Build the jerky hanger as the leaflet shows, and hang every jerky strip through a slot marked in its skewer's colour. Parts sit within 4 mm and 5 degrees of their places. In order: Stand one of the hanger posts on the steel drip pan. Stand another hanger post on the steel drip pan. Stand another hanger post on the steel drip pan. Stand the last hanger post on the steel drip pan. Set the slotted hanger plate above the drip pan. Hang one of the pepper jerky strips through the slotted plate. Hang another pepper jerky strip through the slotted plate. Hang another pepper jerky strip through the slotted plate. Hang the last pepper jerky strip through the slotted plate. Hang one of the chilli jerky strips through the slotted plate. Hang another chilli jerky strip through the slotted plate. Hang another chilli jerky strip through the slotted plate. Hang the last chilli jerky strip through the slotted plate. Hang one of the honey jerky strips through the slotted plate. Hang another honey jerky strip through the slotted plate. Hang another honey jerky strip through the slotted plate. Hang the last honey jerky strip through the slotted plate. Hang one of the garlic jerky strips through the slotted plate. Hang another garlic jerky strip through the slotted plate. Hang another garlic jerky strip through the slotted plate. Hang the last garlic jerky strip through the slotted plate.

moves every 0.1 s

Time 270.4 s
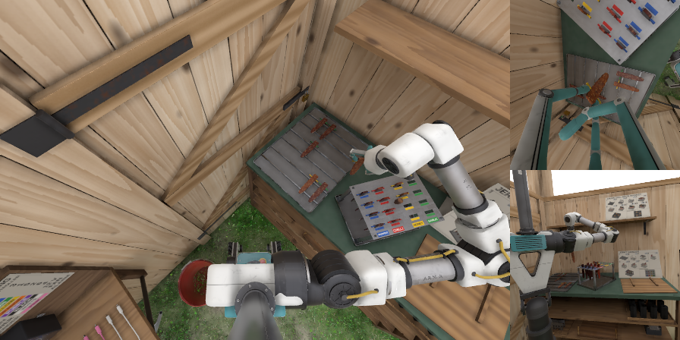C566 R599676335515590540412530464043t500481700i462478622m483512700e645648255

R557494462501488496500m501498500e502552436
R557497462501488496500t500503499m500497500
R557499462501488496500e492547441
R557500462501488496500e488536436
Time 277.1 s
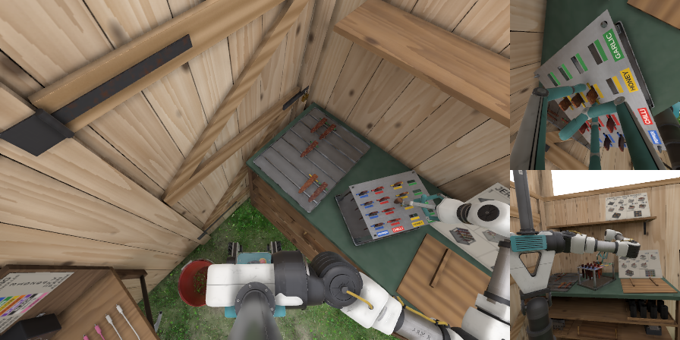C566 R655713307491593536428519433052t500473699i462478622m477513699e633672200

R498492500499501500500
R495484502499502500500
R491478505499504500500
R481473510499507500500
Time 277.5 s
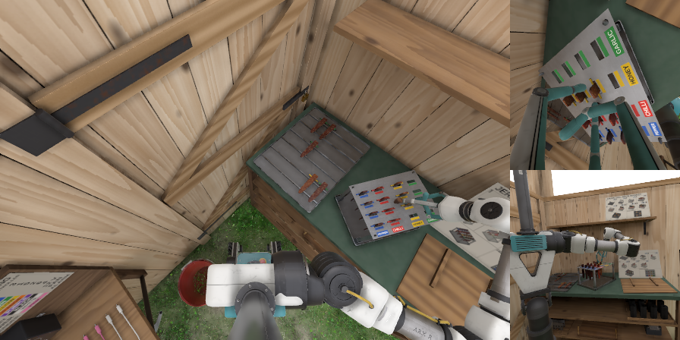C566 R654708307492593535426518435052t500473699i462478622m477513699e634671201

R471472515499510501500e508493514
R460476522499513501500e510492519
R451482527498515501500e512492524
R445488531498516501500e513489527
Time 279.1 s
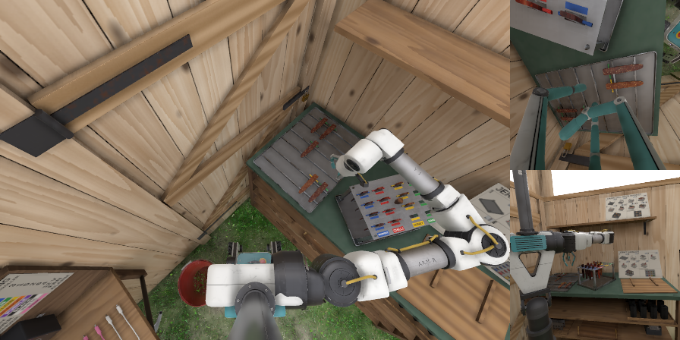C566 R587715344513596525401513501052t500473699i462478622m477513699e644652265

R459548518499516501500e484499555
R464550517499515501500
R470550516499514501500
R478549514499512501500
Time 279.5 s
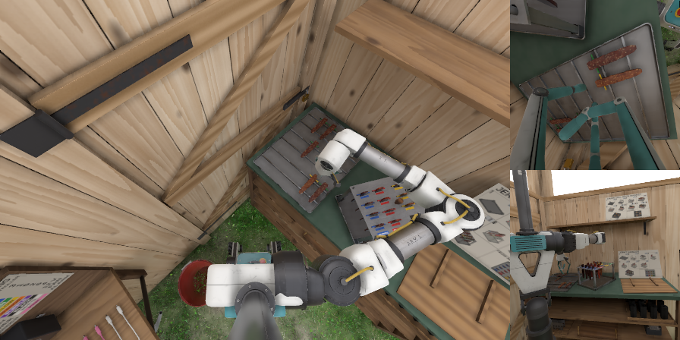C566 R576732349516597520403513518052t500473699i462478622m477513699e638652283

R485548512499510501500
R492541509500508501500
R496533507500506500500
R499521504
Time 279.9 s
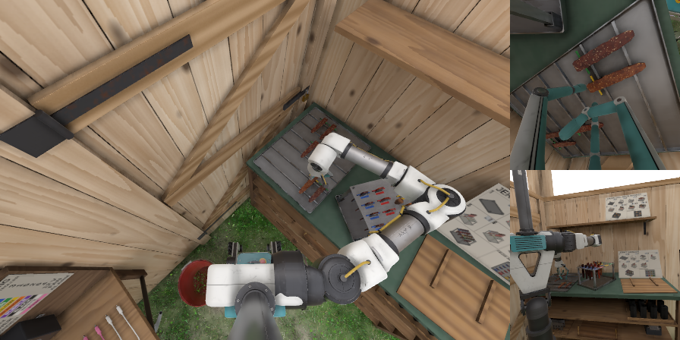C566 R573746352518597518405513527052t500473699i462478622m477513699e633657292

R500512502500502500500
R500505501
hold
R499500499
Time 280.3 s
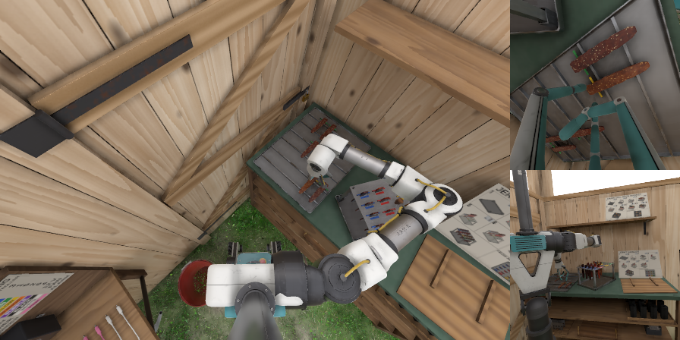C566 R574749353518597517405512528052t500473699i462478622m477513699e633658293

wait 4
R499498498
hold
hold
R499499498
hold
hold
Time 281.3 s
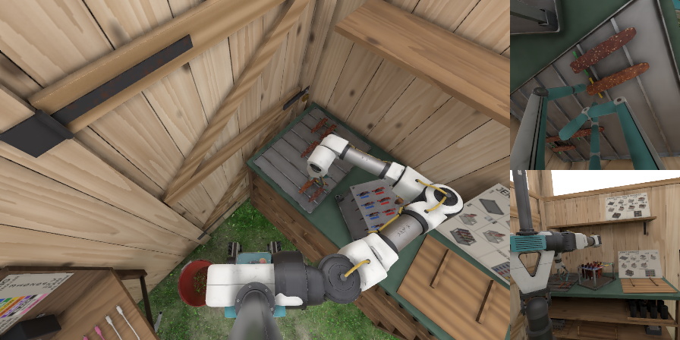C566 R574749352518597517405512528052t500473699i462478622m477513699e633658292

R500506499
R501513499500499500500
R501517499e500503499
R500515499
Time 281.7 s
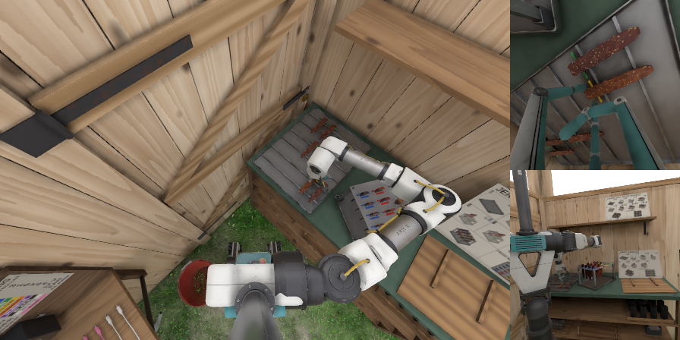C566 R574753352518597517405512528052t500473699i462478622m477513699e633659292

R499510499
R499506499
hold
hold
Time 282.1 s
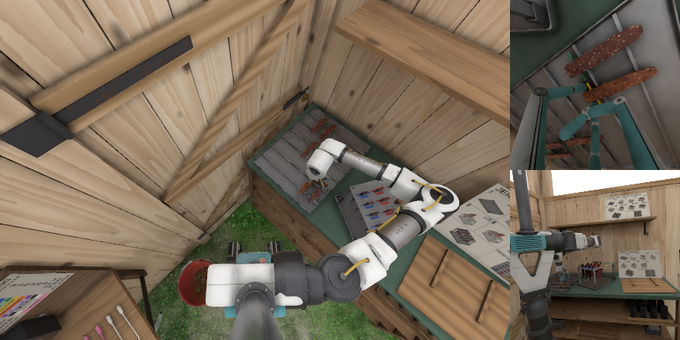C566 R574756353518597518405512527052t500473699i462478622m477513699e632660293

hold
Rt500501501m501499501
hold
Rm502499500
Rt500502500m503499500
Rt500503500
Rm502499500
Rt500503500m502498500
Rt500503500m503498500
Rt500503499
Rt500504499m503498499
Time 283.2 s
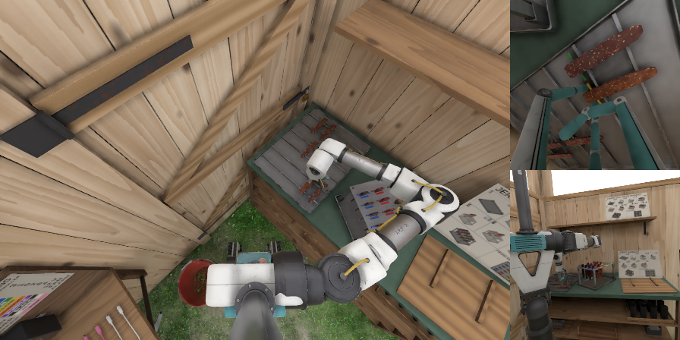C566 R574756353518597518405512527045t500478700i462478622m482511700e632660293

Rm503497499
hold
Rm502496499
Rt500503499
R499497499
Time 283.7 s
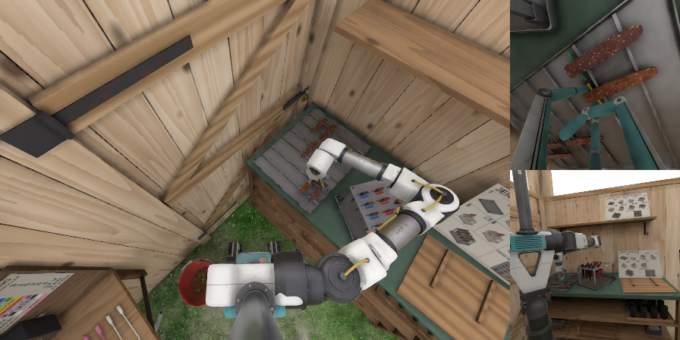C566 R574756353518597518405512527045t500479700i462478622m482511700e632660293

R498494498
R497487497
R494478495
R491467493500499499500
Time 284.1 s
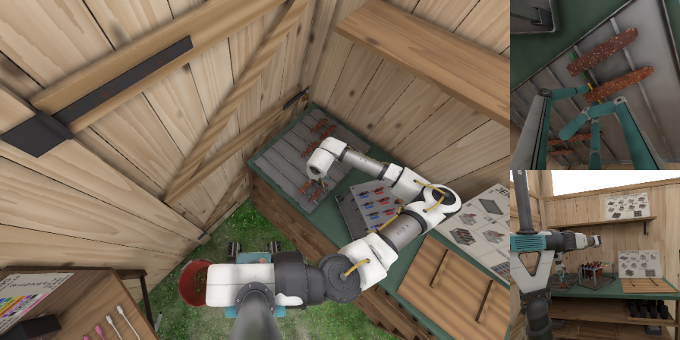C566 R573751352517597518405512527045t500479700i462478622m482511700e633659292

R488456489500498499500
R485447485501497499500
R482441481501495499500e502480496
R483439477501494498500e502477496
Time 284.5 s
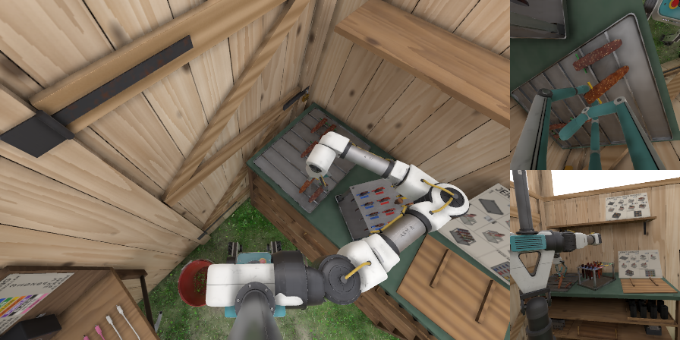C566 R568734347518596520404513523044t500480699i462478622m482511700e633654292

R485438475501492497500
R491437475501491497500
R499437476501489497500
R507437478501488496500
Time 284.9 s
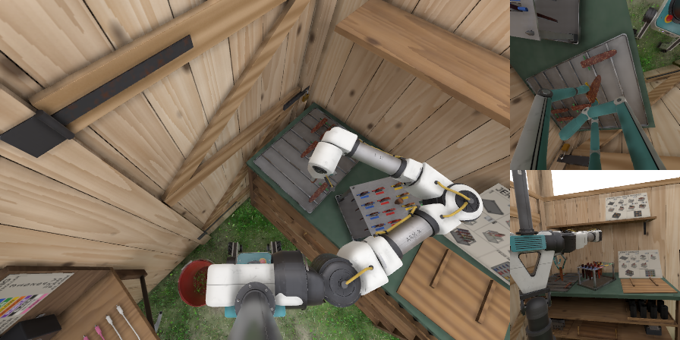C566 R567713340518596523402515513044t500480699i462478622m482510700e634647290

R514437479501487496500
R520438481501486496500
R525439481501486496500
R531443480502486495500
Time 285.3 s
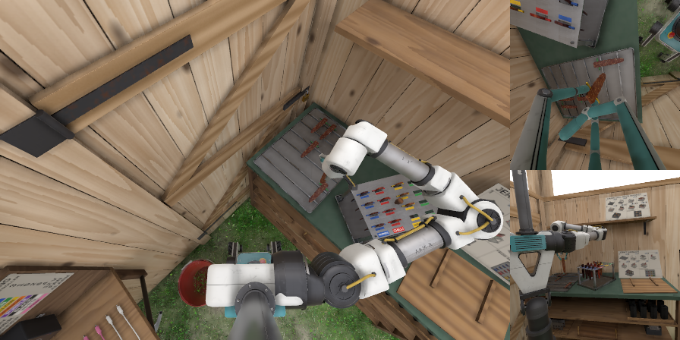C566 R572695335518594528402519499044t500480699i462478622m482511700e639643280

R536447478502485495500
R541455475502485495500
R546464472502485495500
R551474470502485495500
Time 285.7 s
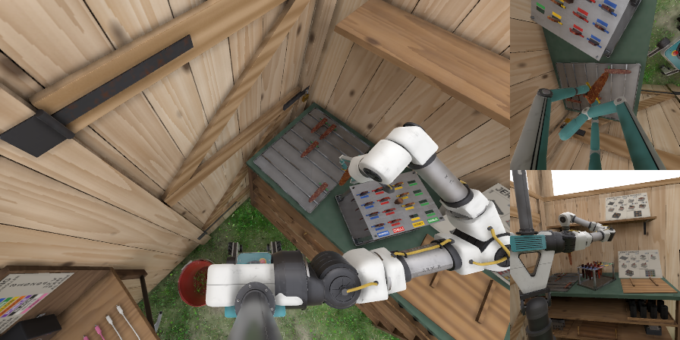C566 R588678327517593534405524481045t500480699i462478622m481511700e644645263

R555483468502485495500
R558490466502485495500
R559495466502485495500e497544418
R559498466502485496500e489538417
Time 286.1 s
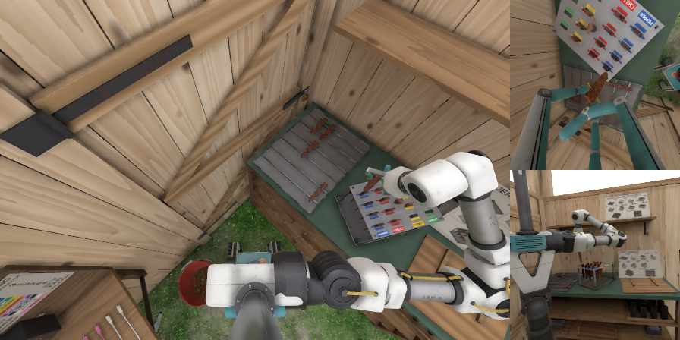C566 R607674317514591539411529465045t500480699i462478622m481511700e646656237

R559500466502485496500e482530415
R560500466502486495500e476517413
R560500465502486495500e470505413
R560499465502486495500e468501424
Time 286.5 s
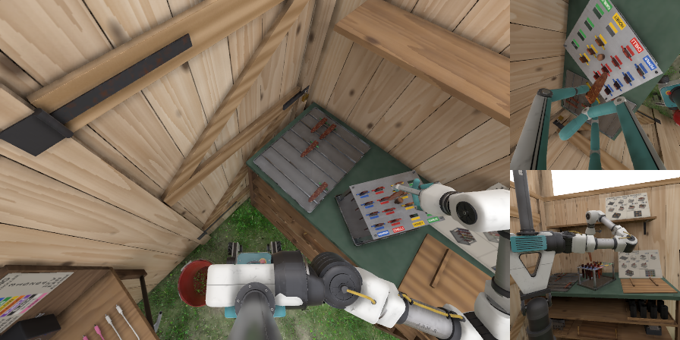C566 R627675306511590543419533451045t500480699i462478622m481511700e639663210

R559500467502486495500e470505439
R555505469502487495500e475515457
R548511473502488496500e479519469
R538515479502490497500e483519478
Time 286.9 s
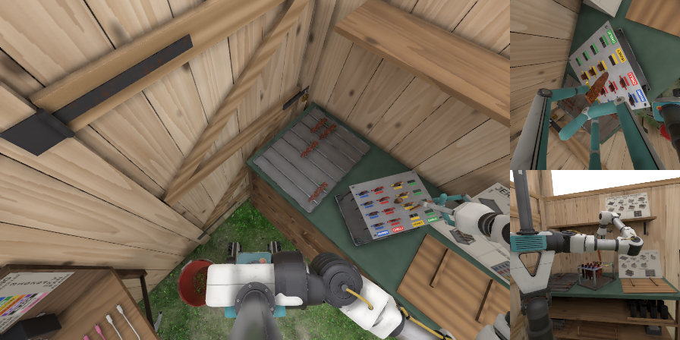C566 R646677297508588547429538441045t500480699i462478622m481511700e631667194

R527517485501493497500e487516485
R516516491
R507512497
R502507500
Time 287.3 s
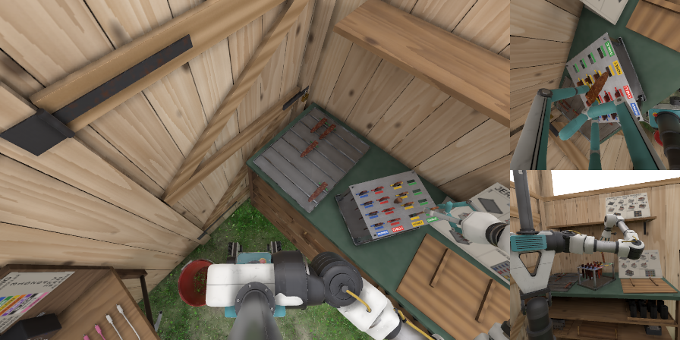C565 R652683294507587548433540438045t500480699i462478622m481511700e627671189

R499503500
hold
hold
hold
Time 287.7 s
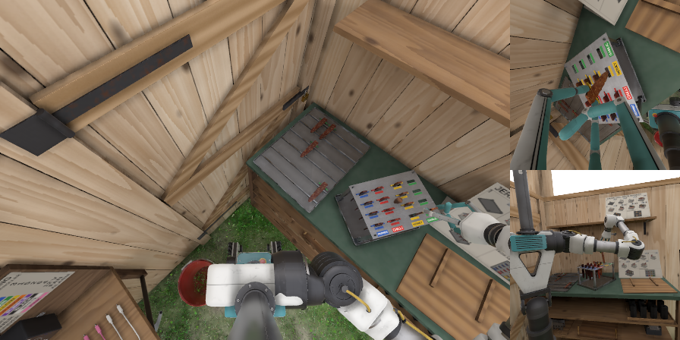C565 R652683294507587548433540438045t500480699i462478622m481511700e626671189

hold
hold
R498499502
R498499503500499500500
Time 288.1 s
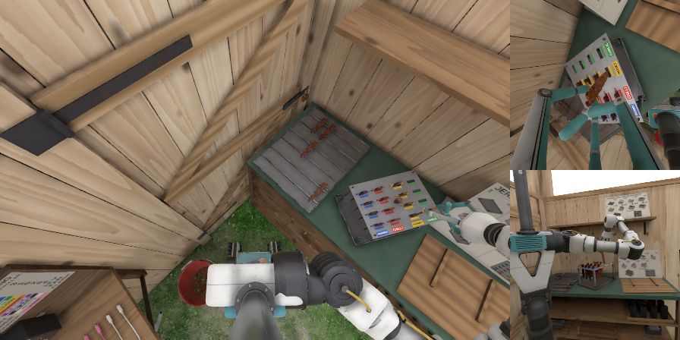C565 R652683294507587548433540438045t500480699i462478622m481511700e626671189

hold
hold
hold
hold
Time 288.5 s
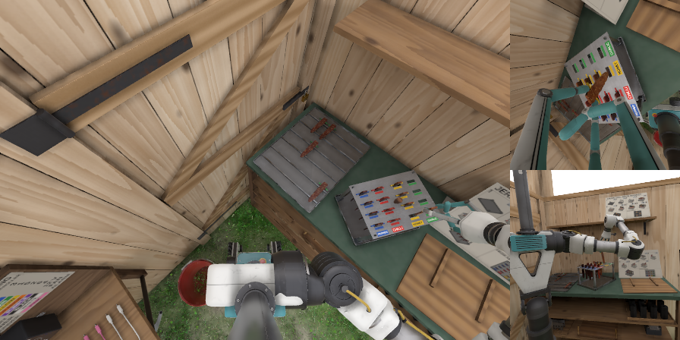C565 R652683294507587548433540437045t500480699i462478622m481511700e627671189

R499500500
R499501500
R499502499
R499503498
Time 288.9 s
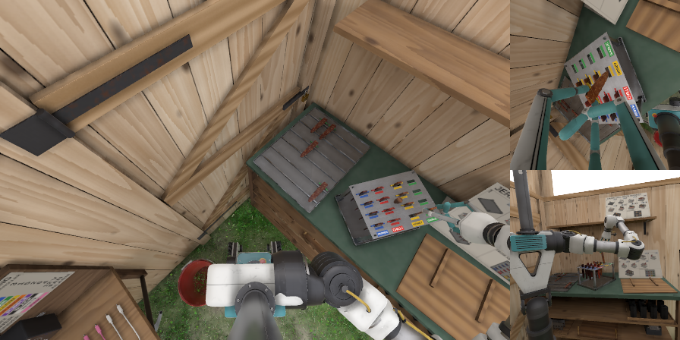C565 R652684294507587548433540437045t500480699i462478622m481511700e626672189

R499503498
R499504499
R498505502
R498507503
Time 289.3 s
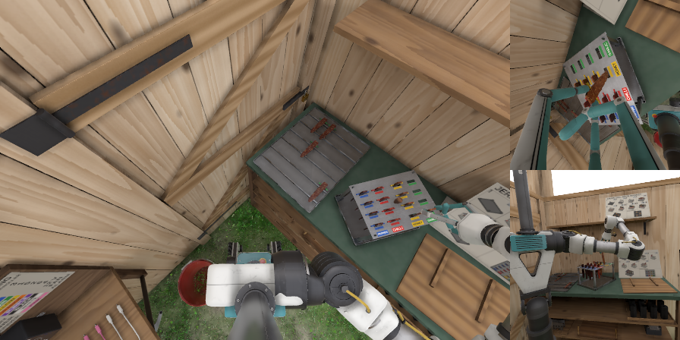C565 R652686294507587548433540437045t500480699i462478622m481511700e625672188

R498508503
R498508501
hold
R498502500
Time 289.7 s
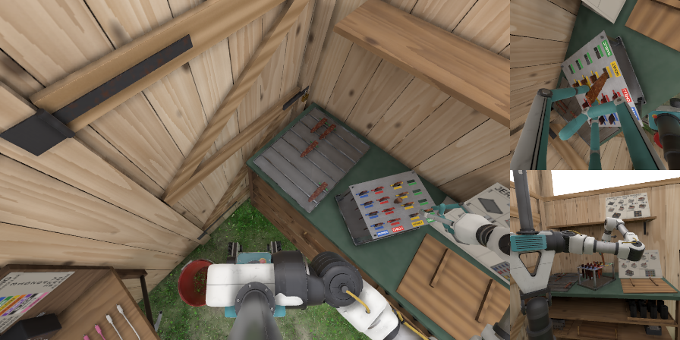C565 R652689294507587548433540437045t500480699i462478622m481511700e625673187

hold
hold
hold
R502506502499499501500
R505514504498499502500e503503505
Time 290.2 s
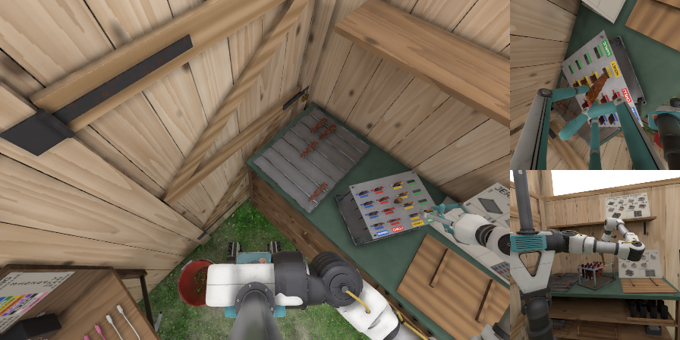C565 R652689294507587548433540437045t500480699i462478622m481511700e625673187

R510523506496499505500e506503509
R513528508494500508500
R514532508492500511500
R513535507491500512500
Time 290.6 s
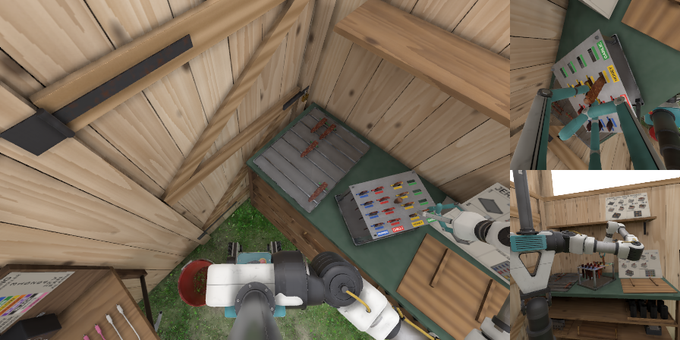C565 R655698296499590543431530434045t500480699i462478622m481511700e627673191

R510534505493500510500e510497514
R507531502495500507500e505503508
R504526500
R501520499
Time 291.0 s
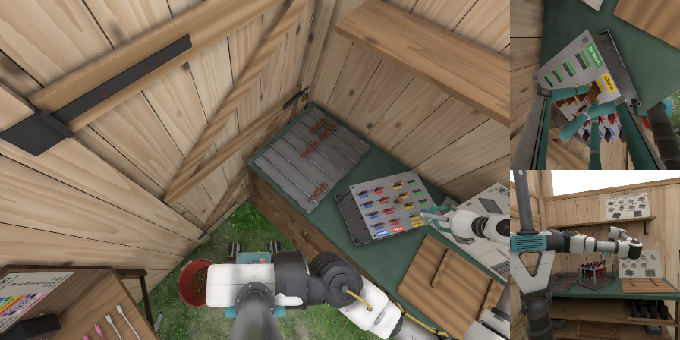C566 R658709296489593536429518432045t500480699i462478622m481511700e629672193

R500512499
R499506499
hold
hold
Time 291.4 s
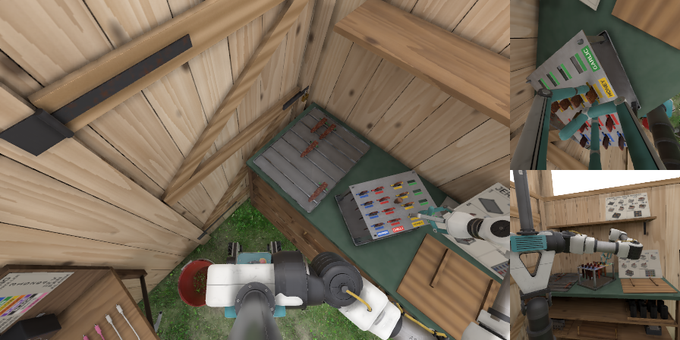C566 R658713296490593536429518432045t500480699i462478622m481511700e629673193

hold
Rt500498500m498501500
Rt500499499
Rt500499499
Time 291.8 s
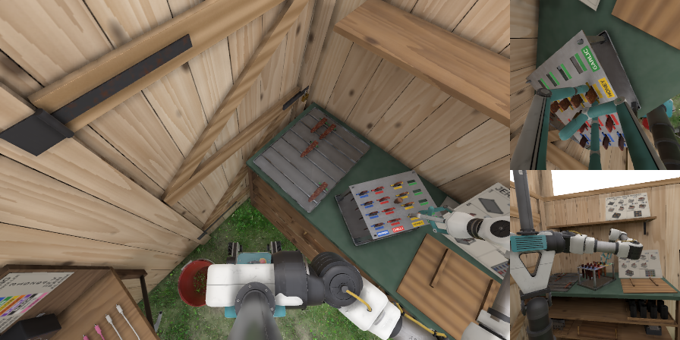C566 R658713296490593536429518432047t500478699i462478622m480512700e628673193

Rt500498500m498501500
Rt500496501m498501500
hold
Rt500497500
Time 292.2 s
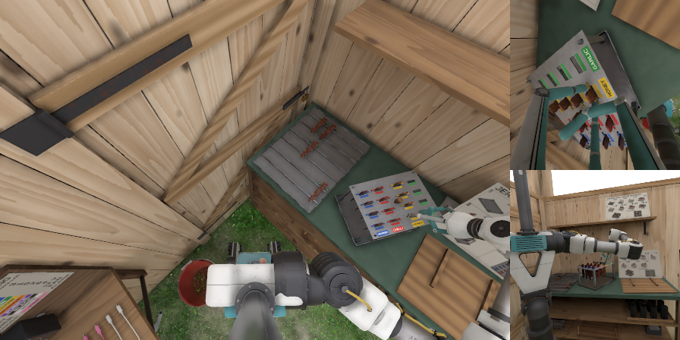C566 R658713296490593536429518432051t500475699i462478622m478513700e629673193

Rm499500499
hold
hold
hold
R498495500
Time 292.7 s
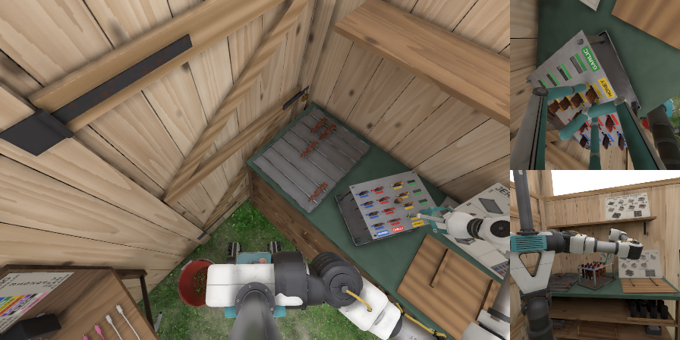C566 R658713296490593536429518432052t500473699i462478622m477513699e629673193

R498491501500501500500
R496484504500502500500
R494478509501504500500e506495508
R490474519501506499500e510496515
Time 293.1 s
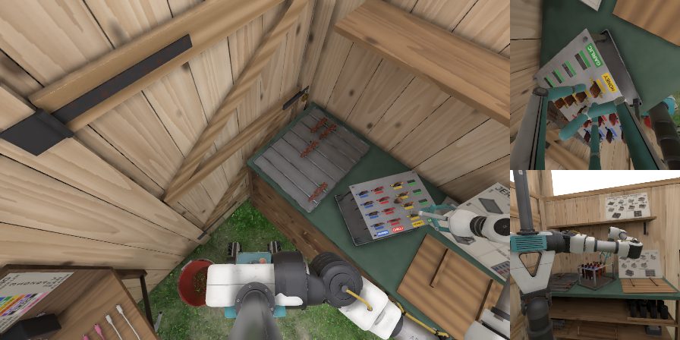C566 R657708297491593537427519435052t500473699i462478622m477513699e629672193

R486472529501508499500
R481477542501510499500
R476482552502511500500
R473489558502512500500e520488537
